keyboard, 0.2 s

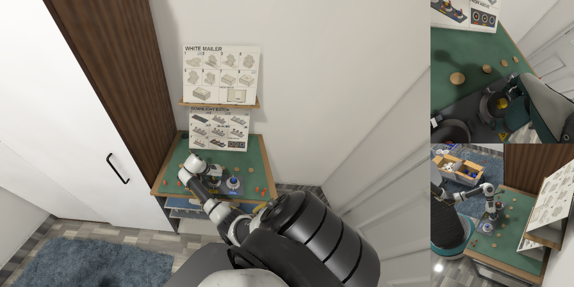R -6 698 477, 0 100 -1, 91 1 41, 44, tips 15 6 124, 15 84 126, 6 45 63, -10 43 56, -22 42 50. Base. Head -43 42. Camera 754, 0 67 74, 100 0 0

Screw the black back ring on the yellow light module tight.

> d1 q23 x1 thumb 0 3 0 index 0 3 0 middle 0 -1 6 ring 0 0 4 little 0 -1 3
